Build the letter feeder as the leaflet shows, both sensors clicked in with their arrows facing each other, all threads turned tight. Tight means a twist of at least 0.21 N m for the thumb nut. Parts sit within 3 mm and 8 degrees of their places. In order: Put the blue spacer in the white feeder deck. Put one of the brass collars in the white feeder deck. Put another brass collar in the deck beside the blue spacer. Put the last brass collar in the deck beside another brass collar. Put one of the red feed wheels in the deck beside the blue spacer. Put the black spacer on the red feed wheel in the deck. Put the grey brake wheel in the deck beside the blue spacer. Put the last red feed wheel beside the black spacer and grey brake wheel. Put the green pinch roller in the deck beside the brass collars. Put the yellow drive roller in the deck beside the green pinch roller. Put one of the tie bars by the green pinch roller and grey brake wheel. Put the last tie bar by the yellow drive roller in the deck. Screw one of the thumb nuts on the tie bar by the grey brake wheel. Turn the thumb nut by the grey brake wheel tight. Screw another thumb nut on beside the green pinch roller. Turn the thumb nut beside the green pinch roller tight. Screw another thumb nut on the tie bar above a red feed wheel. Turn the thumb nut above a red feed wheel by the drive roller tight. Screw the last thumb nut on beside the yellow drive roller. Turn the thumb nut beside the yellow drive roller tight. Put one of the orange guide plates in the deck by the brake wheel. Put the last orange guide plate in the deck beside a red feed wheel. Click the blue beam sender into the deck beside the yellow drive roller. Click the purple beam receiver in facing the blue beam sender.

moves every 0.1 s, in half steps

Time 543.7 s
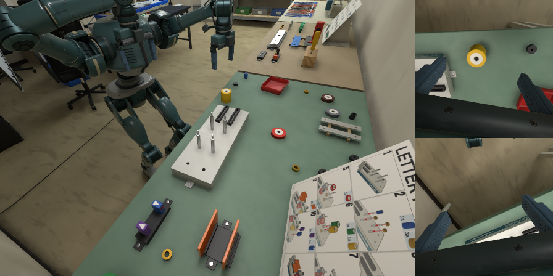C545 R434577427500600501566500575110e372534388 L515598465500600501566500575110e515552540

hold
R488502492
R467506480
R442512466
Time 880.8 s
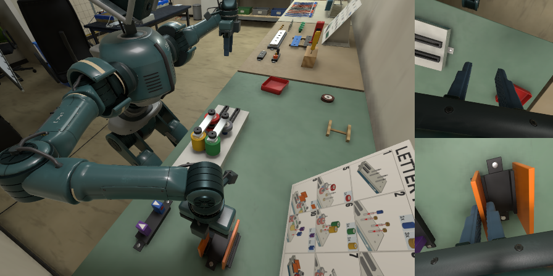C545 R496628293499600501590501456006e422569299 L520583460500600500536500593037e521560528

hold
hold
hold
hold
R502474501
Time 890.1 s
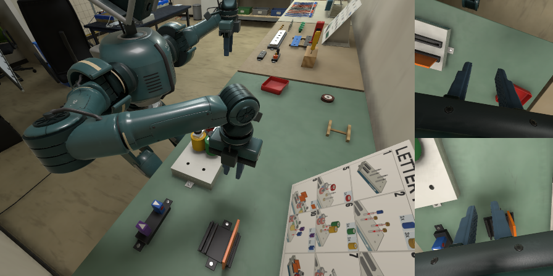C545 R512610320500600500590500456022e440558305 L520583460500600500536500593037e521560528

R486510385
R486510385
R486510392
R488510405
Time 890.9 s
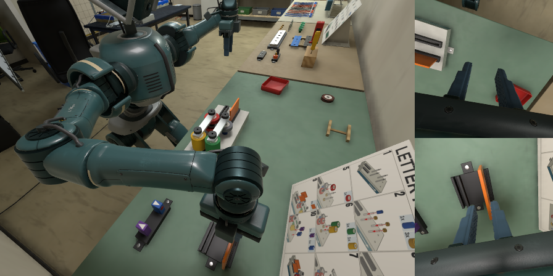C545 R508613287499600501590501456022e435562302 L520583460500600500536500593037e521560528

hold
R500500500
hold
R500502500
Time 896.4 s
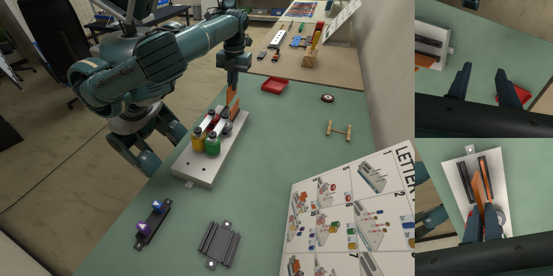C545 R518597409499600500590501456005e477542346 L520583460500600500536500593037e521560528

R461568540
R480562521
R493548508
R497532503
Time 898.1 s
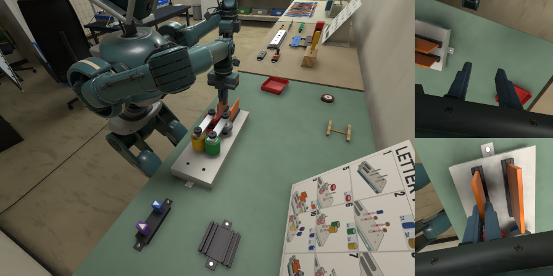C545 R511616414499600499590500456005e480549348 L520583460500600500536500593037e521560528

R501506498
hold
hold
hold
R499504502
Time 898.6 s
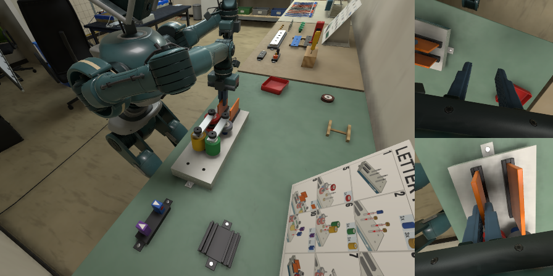C545 R511617414499600499590500456005e481549348 L520583460500600500536500593037e521560528

R497510501498500499500
R497512501
R500510500
R500506500
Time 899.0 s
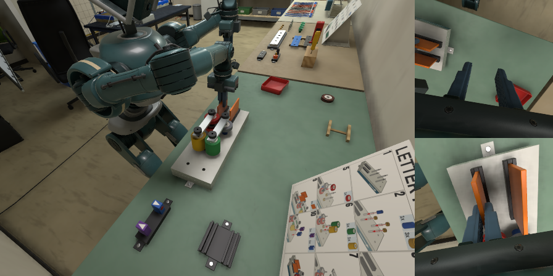C545 R511619414499600498590500456005e481550348 L520583460500600500536500593037e521560528

R500504500e499496502
hold
hold
R500500500500500500510
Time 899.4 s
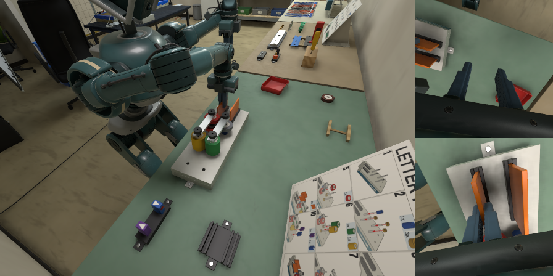C545 R511620414499600498590500456005e481549349 L520583460500600500536500593037e521560528

hold
hold
hold
hold
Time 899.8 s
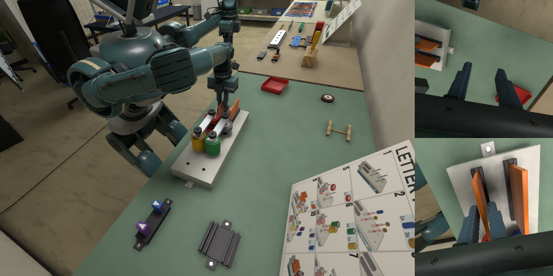C545 R511620414499600498590500456015e481549349 L520583460500600500536500593037e521560528

hold
R500476500499500502519
R499448497501502503500
R492426485502510501500
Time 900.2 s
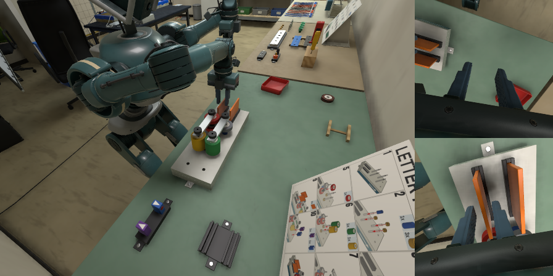C545 R511614414498600499589501455030e480547348 L520583460500600500536500593037e521560528

R482422465500518500500
R467442436500530500500
R455470413500538500500
R451490401500540500500e429484415
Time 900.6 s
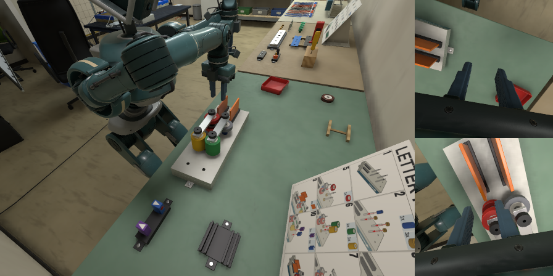C545 R506603405499600499581501442034e470541337 L520583460500600500536500593037e521560528

R450496399499542502500e422490417
R448500396499542502500e417498419
R448504396499542502500e412506422
R450504399500542500500e408512429
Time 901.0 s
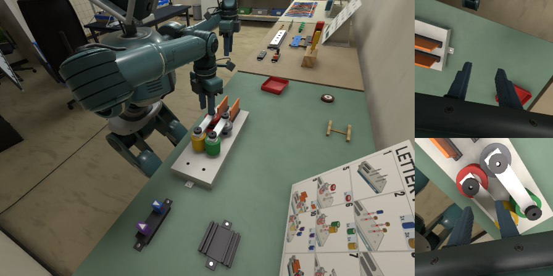C545 R494602381499600500557501418034e453540319 L520583460500600500536500593037e521560528

R450504399500542500500e402518435
R450504399499540502500e399522443
R448504398499542502500
R448502398497542501500
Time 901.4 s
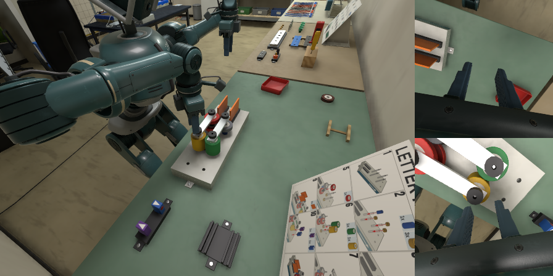C545 R484603360499600501530501405034e431545306 L520583460500600500536500593037e521560528

R448502398497542501500
R448504396498542499500
R448506396498542499500
R448508396499542502500
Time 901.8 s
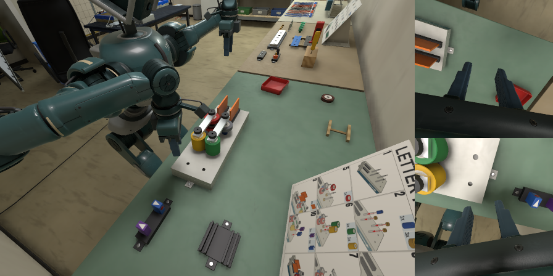C545 R473604338500600501500501400034e409556301 L520583460500600500536500593037e521560528

R450510399499540502500
R450520399497542501500
R452532404497540501500
R462542424497536501500
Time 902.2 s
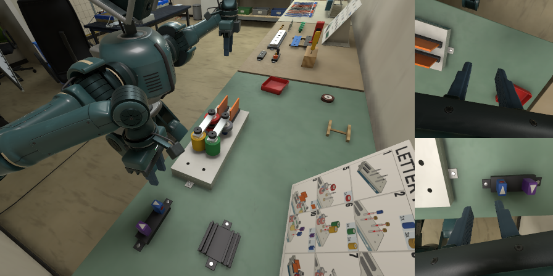C545 R464607321500600501474501404034e391568301 L520583460500600500536500593037e521560528

R473546449497528501500
R487542470497520501500
R494530487497512501500
R499516496
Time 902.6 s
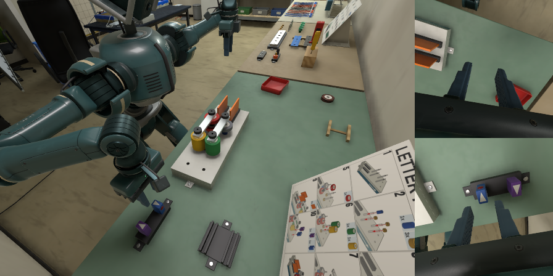C545 R459615311499600501456500410034e386573303 L520583460500600500536500593037e521560528

R500506500500502500500
hold
hold
R504518499500498500500
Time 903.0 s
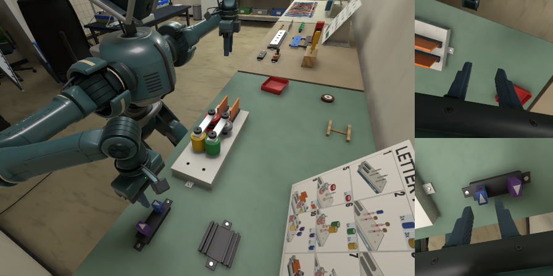C545 R459617311499600500455500411034e386573303 L520583460500600500536500593037e521560528

R508538501499496497500
R506550502
R501548503500498500500
R500538500
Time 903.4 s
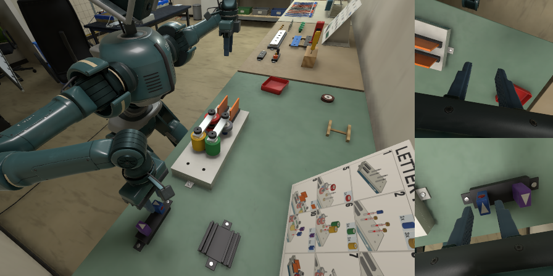C545 R460626311500600500456500410034e386574303 L520583460500600500536500593037e521560528

R500530500
R500520500
R500512500
R500506500
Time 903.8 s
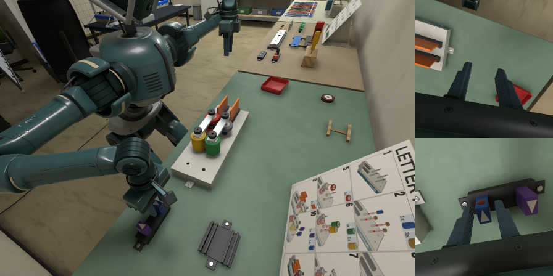C545 R460630311499600500456500410034e386574303 L520583460500600500536500593037e521560528

R500504500
hold
hold
hold
R500500500500500500466
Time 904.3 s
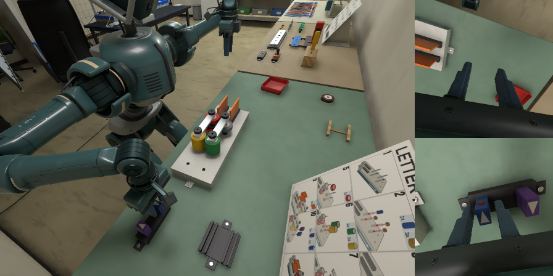C545 R460631311499600500456500410034e386574303 L520583460500600500536500593037e521560528

hold
hold
hold
hold
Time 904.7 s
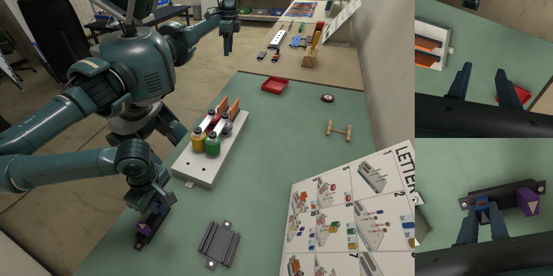C545 R460631311499600500456500410017e386574303 L520583460500600500536500593037e521560528

hold
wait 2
R500474500
R503448505
R513434525
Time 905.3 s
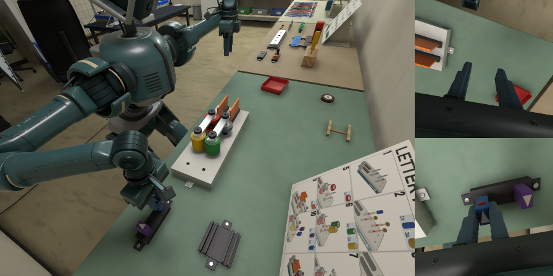C545 R460624312500600500456500410017e386574303 L520583460500600500536500593037e521560528

R525438551500500500500e537466491
R539456579e555448487
R546478596e574444487
R550496603e590446490
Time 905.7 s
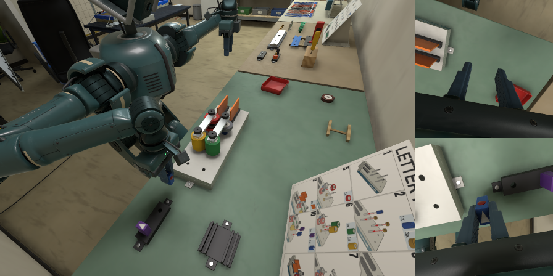C545 R468616329499600499456499410017e397565300 L520583460500600500536500593037e521560528

R548502601503500499500e594448498
R542504588
R533504572
R523504550
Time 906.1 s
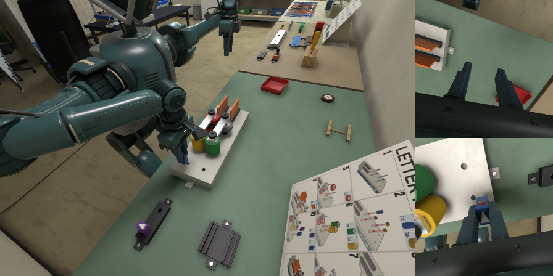C545 R476617346499600499456499410017e416555301 L520583460500600500536500593037e521560528

R516504533
R509502518
hold
hold
hold
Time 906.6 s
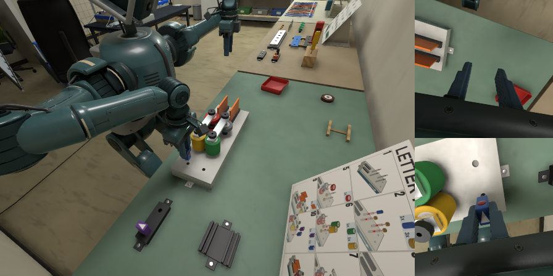C545 R478617349500600500456500410017e420554301 L520583460500600500536500593037e521560528

R501510498
R503520499501500503500
R502520501
R502514501500500500500
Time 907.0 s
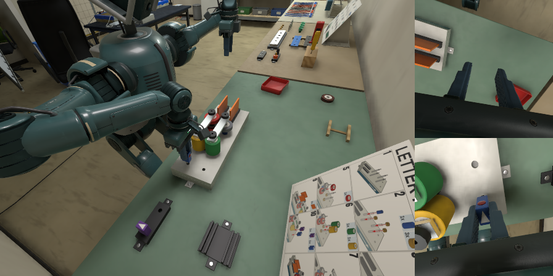C545 R478620349498600501456500410017e422555301 L520583460500600500536500593037e521560528

R502510501
R500508500
R500508500
R500506500
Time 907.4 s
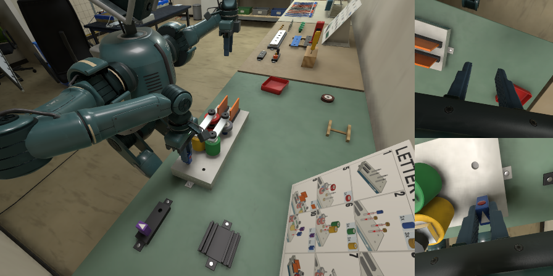C545 R478622349499600501456500410017e422556301 L520583460500600500536500593037e521560528

R500508500
R500508500
hold
hold
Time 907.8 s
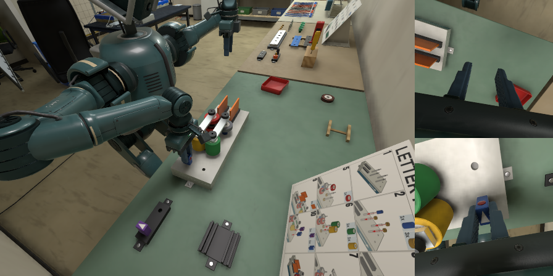C545 R478624349499600501456500410017e422556301 L520583460500600500536500593037e521560528

hold
R500504500
R500508500
R500512500
R500512500
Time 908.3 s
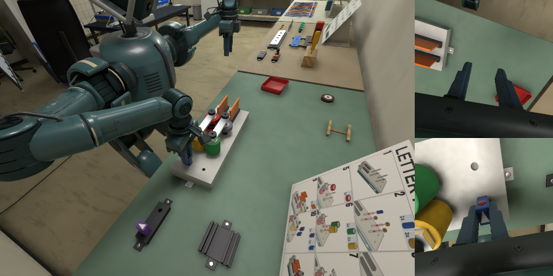C545 R478625349499600501456500410017e422557301 L520583460500600500536500593037e521560528

R500514500
R500518500
R498520499
R500520500
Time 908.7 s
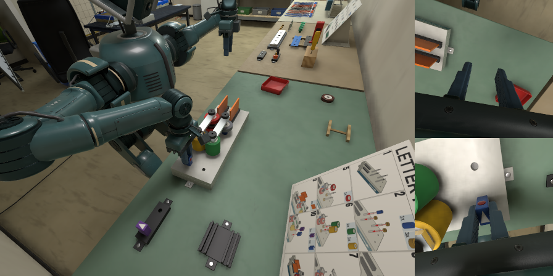C545 R478625349499600500456500410017e423557301 L520583460500600500536500593037e521560528

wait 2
R500514500
R500508500
R500504500499502502500
R500502500
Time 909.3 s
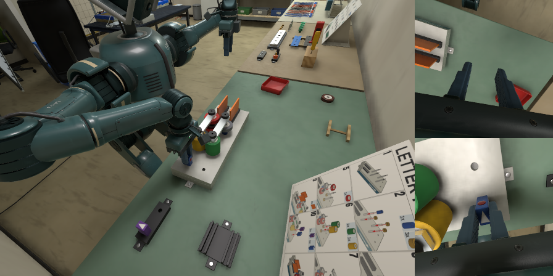C545 R478625349499600500456500410017e423557301 L520583460500600500536500593037e521560528

R500500500
R500498500
hold
hold
R500500500
R500502500
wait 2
R500502500499502502510
hold
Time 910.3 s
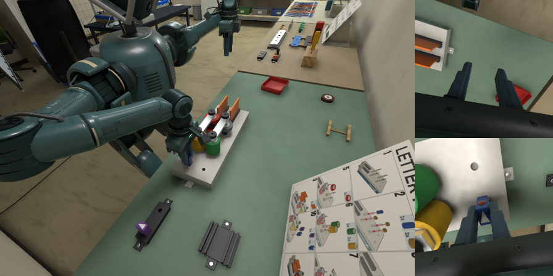C545 R478625349499600500456500410024e423557301 L520583460500600500536500593037e521560528

hold
R498500499500500500500
hold
R500500500
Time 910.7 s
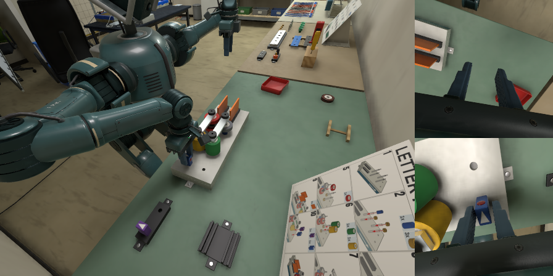C545 R478625349499600500456500410027e423557301 L520583460500600500536500593037e521560528

hold
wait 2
R500476500500500500507
R499452497e486478504
R492436480e466482501
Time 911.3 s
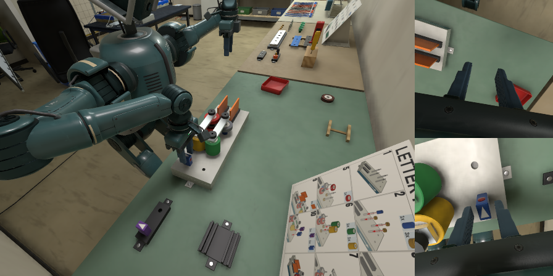C545 R478622349499600500456500410034e421555301 L520583460500600500536500593037e521560528

R482438460e446496497
R467458434e424518493
R459486416e411538493
R453504408e410550497
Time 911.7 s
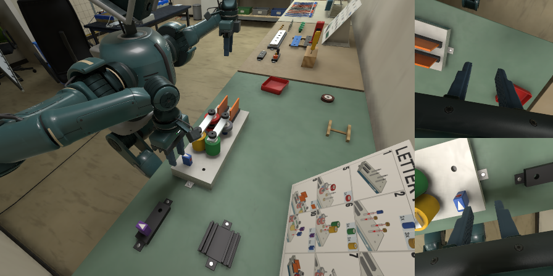C545 R472612336499600501456500410034e407558300 L520583460500600500536500593037e521560528

R453510406
R453512406
R453514406
R453516406
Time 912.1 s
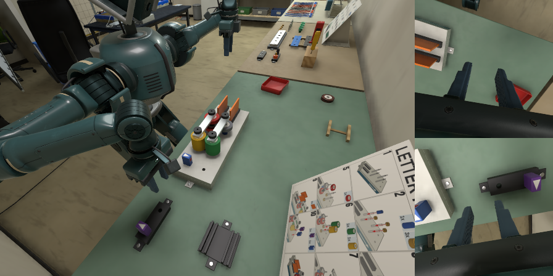C545 R463614317499600501456501410034e390569302 L520583460500600500536500593037e521560528

R453516408
R458514423
R469510437
R479506455
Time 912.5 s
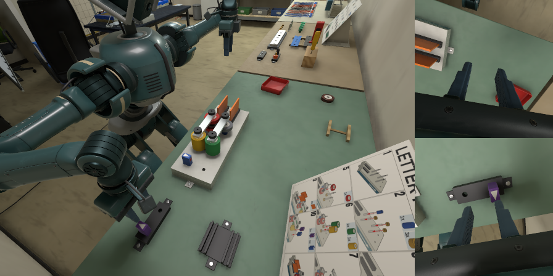C545 R454616300500600501456501410034e381576305 L520583460500600500536500593037e521560528

R487504470
R492504487
R497502497
hold
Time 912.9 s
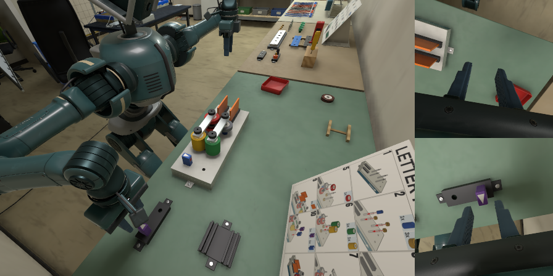C545 R452617297499600501456500410034e380577305 L520583460500600500536500593037e521560528

hold
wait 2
R503500499
hold
R502500501
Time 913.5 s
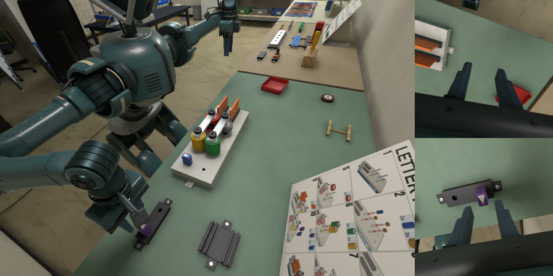C545 R453617297499600500456500410034e380577305 L520583460500600500536500593037e521560528

hold
hold
R501520503
R503542503498500499500
R501552503
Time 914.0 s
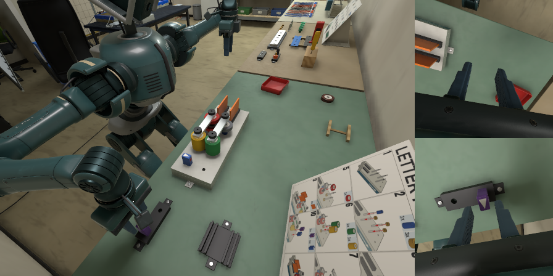C545 R453621297499600500456500410034e380577305 L520583460500600500536500593037e521560528

R499548502
R498540499
R500530500
R500520500
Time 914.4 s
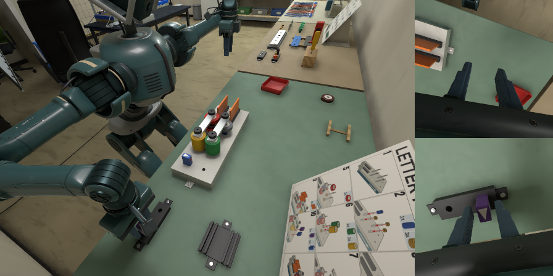C545 R453630297499600500456500410034e379578306 L520583460500600500536500593037e521560528

R500512500
R500506500
R500504500
hold
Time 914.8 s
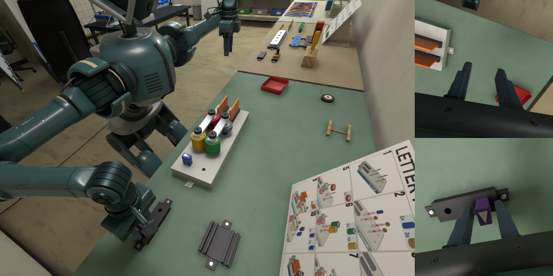C545 R453632297500600500456500410034e379578306 L520583460500600500536500593037e521560528

hold
hold
R500500500500500500466
hold
hold
